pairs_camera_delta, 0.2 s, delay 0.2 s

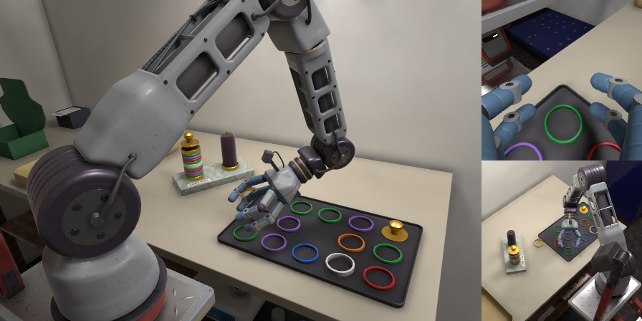R 2 118 791, -81 58 7, -22 -41 88, 63, tips 18 -39 146, 18 39 147, -18 40 146, -18 -39 146. Base. Camera 524, -7 -90 -44

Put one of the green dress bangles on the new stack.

position x=+2 y=+15 z=+9 grip=+1 thumb thumb_x=+0 thumb_y=+0 thumb_z=+0 index index_x=+0 index_y=+0 index_z=+0 middle middle_x=+0 middle_y=+0 middle_z=+0 ring ring_x=+0 ring_y=+0 ring_z=+0 | base forward=+0 left=+0 turn_left=+0.0
